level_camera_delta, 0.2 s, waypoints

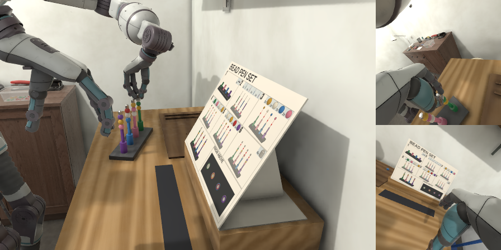R -226 193 499, 0 100 0, 100 0 -1, 119, tips 21 -14 152, 30 130 154, 6 130 155. L -204 305 1123, 0 100 0, 89 0 -45, 3, tips 22 -47 153, 34 -72 155, 8 -68 154. Base. Camera 482, 0 37 93, 100 1 0

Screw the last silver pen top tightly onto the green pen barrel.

R500500500t500500500i500500500 L500499501500489500502t500502500i500499500m500498500 B500500500
